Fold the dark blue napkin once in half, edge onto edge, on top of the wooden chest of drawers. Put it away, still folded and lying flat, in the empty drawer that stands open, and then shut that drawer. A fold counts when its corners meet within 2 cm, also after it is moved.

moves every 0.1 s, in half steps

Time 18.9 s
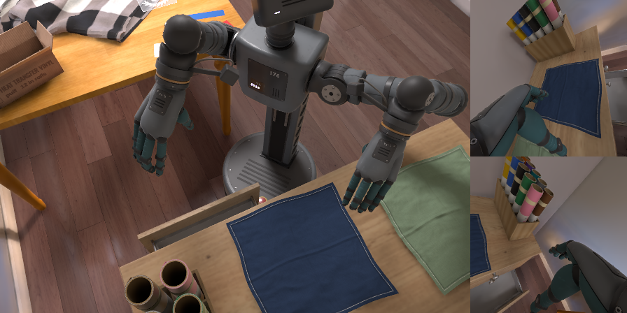C560 R471653344500600500451500413096t515488623i521606624m504606625r487607622l472604602e474648416 L567681338500600500549500587096t515512623i521394624m504394625r487393622l472396602e625672387

R500500504 L499498504
Lm500502500
Li498500500m500519499r500511501l500502501
Li496500500m500544485r500542494l502524507
L499500502i495500500m502556462r502564467l506554496
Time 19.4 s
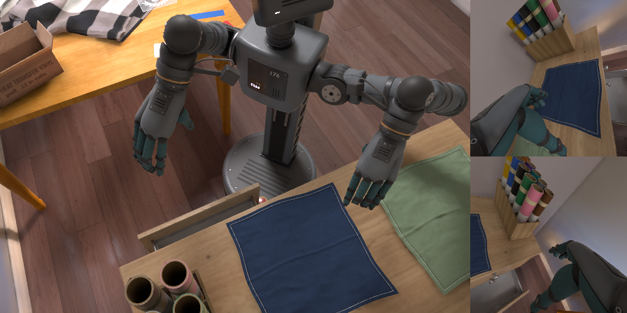C560 R471653344500600500451500413096t515488623i521606624m504606625r487607622l472604602e474648416 L567681338500600500549500587087t515512623i518395624m504426618r487421621l473409608e625672387

Lm502543456r503553448l507562468
Li498500500m502519468r502525453l504539454
Lm501505486l502513462
Lm500501494l500499483
Lm500500495r500499497
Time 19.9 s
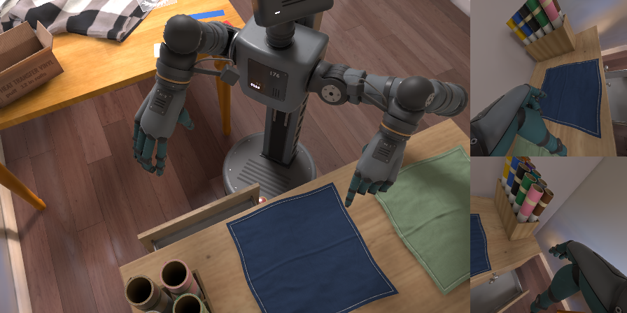C560 R471653344500600500451500413096t515488623i521606624m504606625r487607622l472604602e474648416 L567681338500600500549500587072t515512623i516395624m506457577r490460568l478461561e625672387

Rm500498500 Lr500500498l501500498
Ri498500500m500481499r500489501l500498501
Ri496500500m500456485r500458494l502476507
Ri495500500m502444462r502436467l506446496
Rm502457456r503448447l507438468
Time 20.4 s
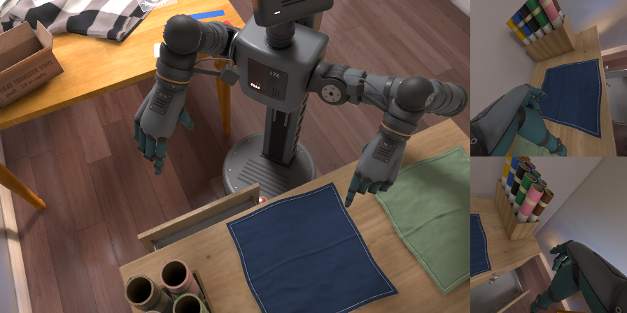C560 R471653344500600500451500413081t515488623i518606624m504563611r488565615l474579609e474648416 L567681338500600500549500587072t515512623i516395624m506456574r490460566l479461560e625672387

Ri498500500m502481468r502476454l504461454
Rm501495486r501496475l502487462
Rm500499493r500500493l500501484
Rm500500495l501500495
R498498506r500500498 L500496504
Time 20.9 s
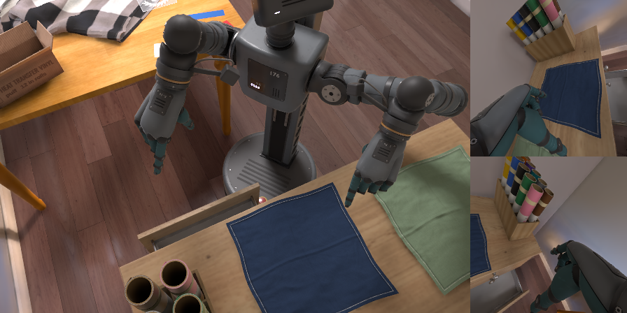C560 R471653344500600500451500413072t515488623i516605624m506543576r490540568l478539562e474648416 L567681338500600500549500587072t515512623i516395624m506456574r490460566l479461560e625672387

R498490506l501500498e499492497 L500488504e500490500
R500480504e496480499 L499478504e501478498
R499470504l500500499e499470497 L499468504e499468497
R499462504e505462498 L499460502e498462499
R500454504e520456497 L499452502e497452501
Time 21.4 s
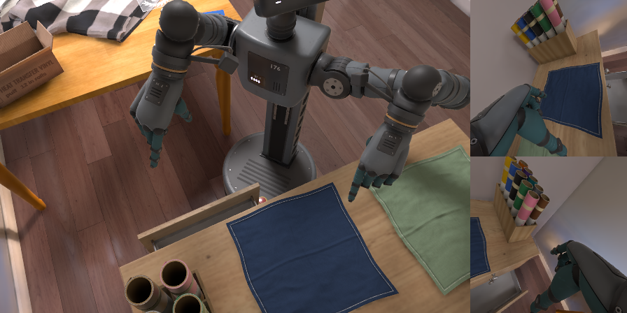C560 R471645344500600500451500413072t515488623i516605624m506544574r490540566l479539560e474641416 L567672338500600500549500587072t515512623i516395624m506456574r490460566l479461560e625665387

R500448504e540454496 L499448504e497448501
R500450504e536456495 L500450504e497452501
R500456504e510460497 L501456503e498456499
R498458506e510458497 L499456502e498456499
R496460505e501460498 L497458503e498458499
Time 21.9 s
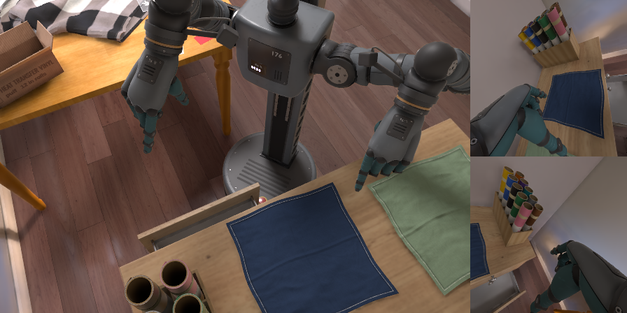C560 R471633344500600501451500413072t515488623i516605624m506544574r490540566l479539560e480629415 L568660338500600500549500587072t515512623i516395624m506456574r490460566l479461560e624652388

R500460504e494462498 L499458504e501460498
R499460504e499460497 L499458504e501460498
R498458506e501458498 L499456504e498458499
R500458506e501460498 L500456504e498458499
R500458506e505460498 L500456504e498458499
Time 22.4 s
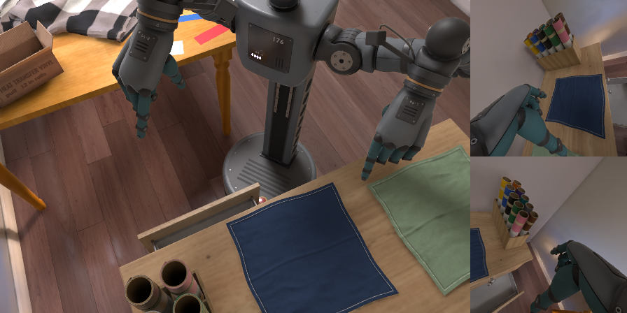C560 R471620344500600500451500413072t515488623i516605624m506544574r490540566l479539560e479617415 L567647338500600500549500587072t515512623i516395624m506456574r490460566l479461560e624640388

R500460506e503460499 L499458504e498458499
R500460504e501460498 L499458502e498458499
R498460506e501460498 L499458502e498458499
R498460506e508460497 L499458504e498458499
R500460506e499462497 L499458504e500460500
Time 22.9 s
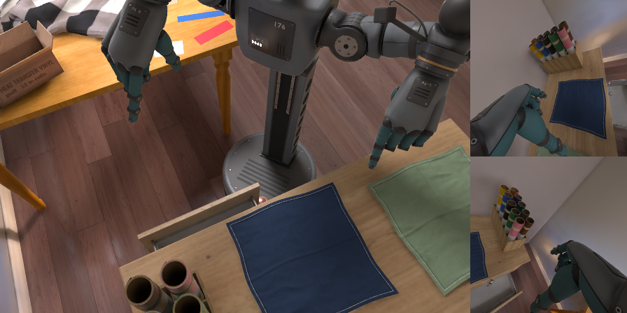C560 R471608344500600500451500413072t515488623i516605624m506544574r490540566l479539560e480605415 L567636338500600500549500587072t515512623i516395624m506456574r490460566l479461560e624629388

R500460504e501460498 L500458504e500460500
R498460506e496460499 L499458504e501460498
R500464506e478464500 L499462504e501464496
R500474506e463470501 L499470504e501472496
R498486506e479482498 L499482504e501482496
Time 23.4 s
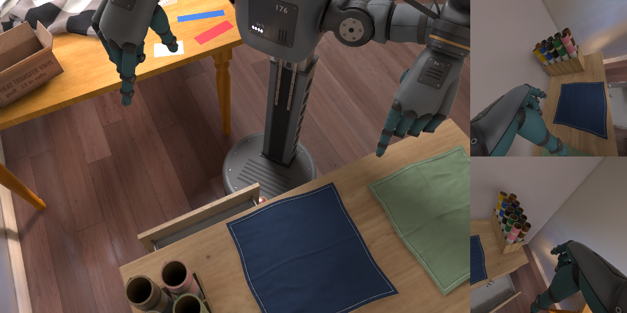C560 R471599344500600500451500413072t515488623i516605624m506544574r490540566l479539560e474594416 L567626338500600500549500587072t515512623i516395624m506456574r490460566l479461560e624618387

R498494506
hold
hold
hold
hold
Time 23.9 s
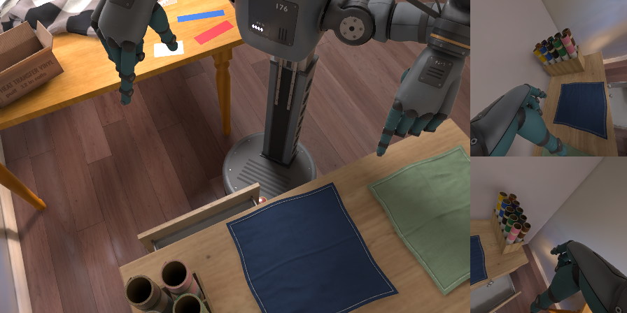C560 R471599344500600500451500413072t515488623i516605624m506544574r490540566l479539560e474593416 L568626338500600500549500587072t515512623i516395624m506456574r490460566l479461560e625618387

hold
L501502503500498500500
L505510498502496501500
L507522492504490500500
L511534487506484500500
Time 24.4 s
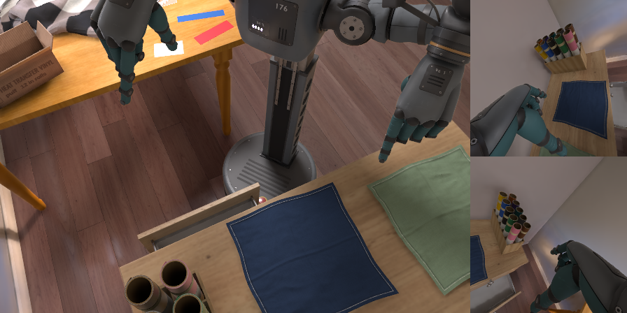C560 R471599344500600500451500413072t515488623i516605624m506544574r490540566l479539560e474593416 L569630336500600502544498590072t515512623i516395624m506456574r490460566l479461560e625620387

L516548482511480500500
L519560479511476500500
L519572479513472499500
L519584479513470499500
L517596483514466497500
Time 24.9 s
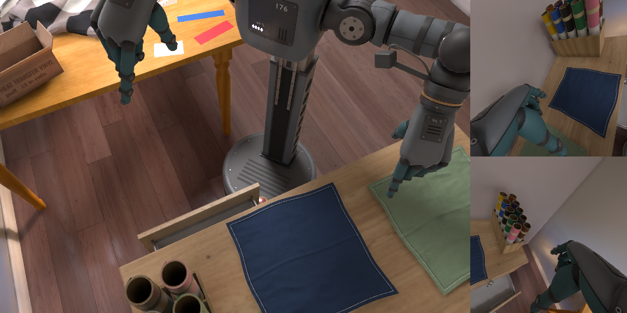C560 R471599344500600500451500413072t515488623i516605624m506544574r490540566l479539560e474593416 L574650330498599515520486597072t515512623i516395624m506456574r490460566l479461560e626631383

L513606488514464497500
L509612493512462496500
L503620497511462494500e490574492
L499622504508464490500e485576494
L495614507501470487500e483574500
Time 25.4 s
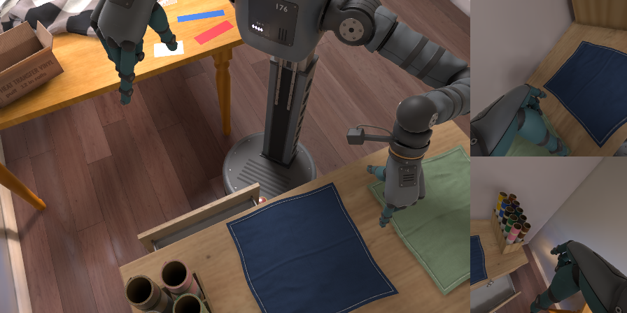C560 R471599344500600500451500413072t515488623i516605624m506544574r490540566l479539560e474593416 L575679329496597524487476596072t515512623i516395624m506456574r490460566l479461560e623652380

L497604507496476483500e481568503
L497590507490484481500e481562505
L497576507485490479500e481558510
L499566508481494477500e480554513
L494554509476496478500e480550513
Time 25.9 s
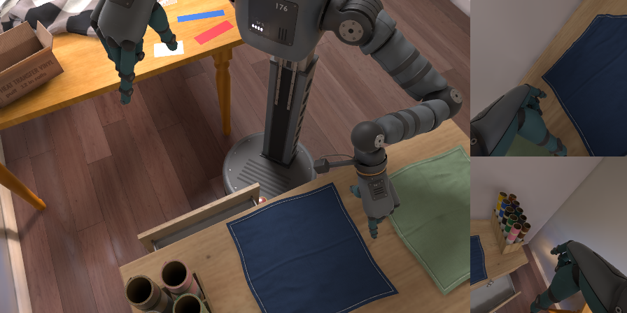C560 R471599344500600500451500413072t515488623i516605624m506544574r490540566l479539560e474593416 L575705330512599512469492595072t515512623i516395624m506456574r490460566l479461560e618669383

L492542510475498482500e481548516
L490532509474500483500e482544519
L487524510472502485500e481540521
L482516512471504486500e480538522
L478508517472504489500e480538522
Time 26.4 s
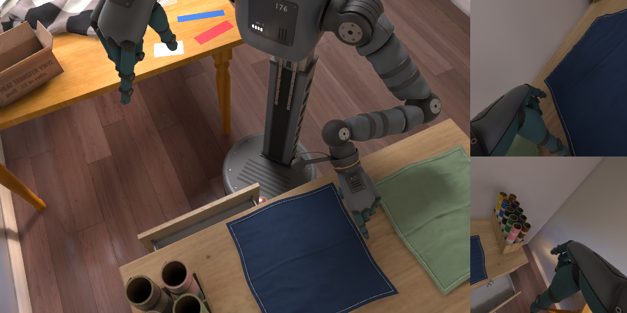C560 R471599344500600500451500413072t515488623i516605624m506544574r490540566l479539560e474593416 L571713331526596487472521594072t515512623i516394624m506456574r490460566l479461560e613680389

L475500520471504493500e480534522
L474496522472502495500e482532525
L473490524473502498500e480528524
L473486524473504498500e482526523
L473482524474504501500e483524521
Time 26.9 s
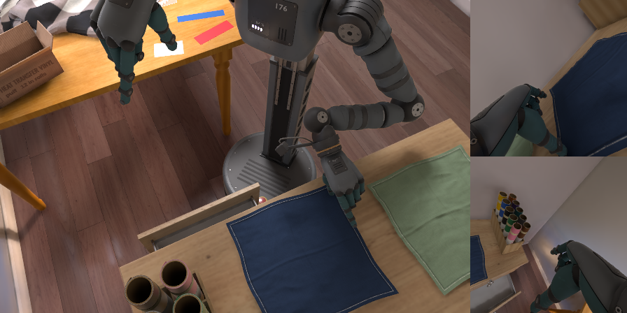C560 R471599344500600500451500413072t515488623i516605624m506544574r490540566l479539560e474593416 L564711336528588462476545586072t515512623i516395624m506456574r490460566l479461560e609689396

L475482525478502502500e483522521
L479480526480500503500e486518520
L482480525481500503500e486516518
L483480521483502504500e489514517
L486482518485500505500
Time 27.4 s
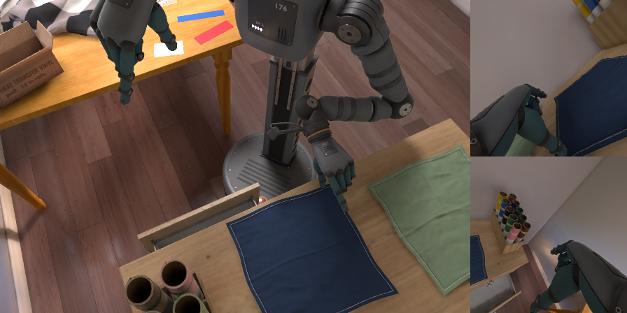C560 R471599344500600500451500413072t515488623i516605624m506544574r490540566l479539560e474593416 L559705341525581446474559577072t515512623i516395624m506456574r490460566l479461560e605694401

L489484517488500504500
L492488514490500503500
L494490510
L497494507497500501500
hold
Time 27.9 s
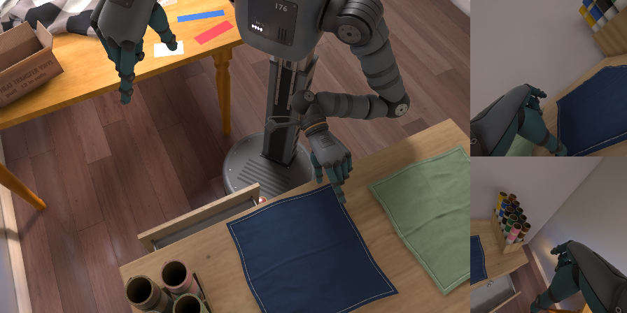C560 R471599344500600500451500413072t515488623i516605624m506544574r490540566l479539560e475593416 L557702344523578441473563573072t515512623i516395624m506456574r490460566l479461560e604695403

hold
hold
hold
L499498504
L498498506
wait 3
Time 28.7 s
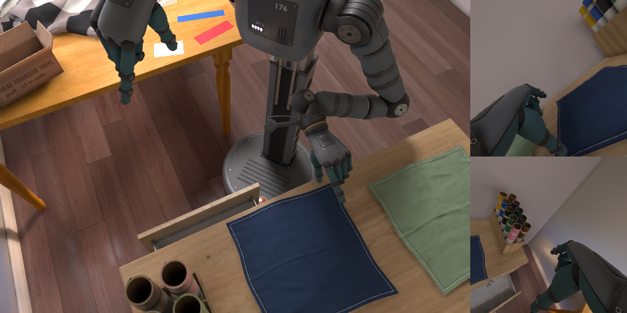C560 R471599344500600500451500413072t515488623i516605624m506544574r490540566l479539560e475593416 L557702344523578441473563573072t515512623i516395624m506456574r490460566l479461560e604695403

R504524501500494500500t500505501i499496501 L499500508t500495501i500504501e497504514
R510554497502490501500t500510501i499490501e433524501 L499502513497500501500t500490501i499510501e495508524
R510582495504484500500t500511501i500489501 L497504518t500492502i500508502l500500499e496508526
R516598493507480498500t500513500i500487500 L498504523497498501500t500481503i500519503m500500498r500499498l500500498e496508526
R521606491507478498500t500512500i500487500 L499504523t500497500i500503500m501500500r500499500l500500499e496508526
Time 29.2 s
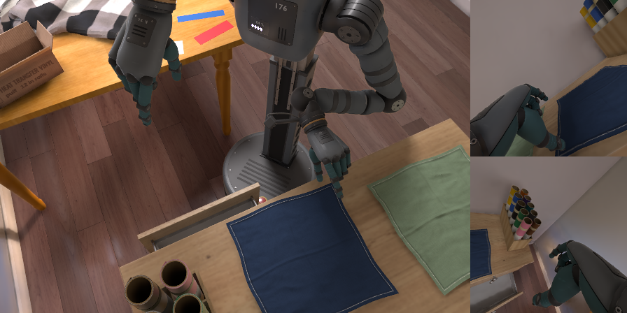C560 R473615342500600504462503408053t515500624i515593625m506544574r490540566l479539560e459601415 L557703347523577440472564572056t515501625i515406626m506456574r490460566l479461559e603697409

R521606489506478500500t500505501i500494501 L499506523497500501500t500489501i500512501m500500499r500500499e495506528
R521606491506478500500t500519499i501481499m500500498r500501498l500501498 L499504523t501478499i501522499m500500497r500500498l500499498e495506528
R521604491506478500500t500504500i500497500m501500500r500501500l501500500 L499504523497498501500t500504499i500495499m500500501r500500501l500500501e495504528
R519604490506478500500t500517498i501484498m500500498r500501499l500500499 L499506523t500497499i500502499m500501500r500499500l501500500e495504528
R519604490504478500500t500495500i500507500m500500501r500500501l500500501 L498508523498500499500t499509498i499489498m500500502r500500502l500500502e495504528
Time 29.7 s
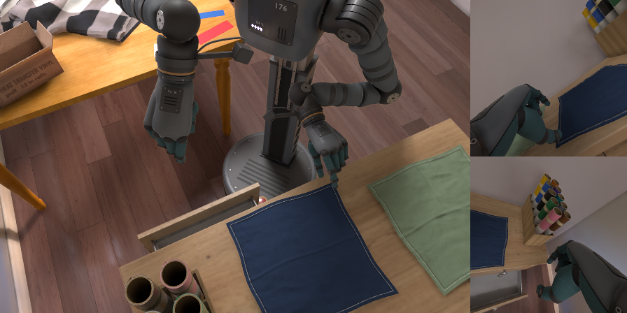C560 R479645338498600510482509402030t515515624i515577625m507544574r490541565l479539559e450617412 L557705353523576439471565570041t515491626i515415627m506457573r490460565l479461559e603698417

R517602494499478497500 L499510519496498499500t500508499i500492499m500500501e495502528
R519598497491476494500 L500514515t500511499i500489499l500500501e496500526
R517594500487474490500 L501518513497498501500t500508500e497502525
R517592505481474488500 L503522510497496501500e496502522
R517590505477474487500 L503522508498496499500t500501500e494502521
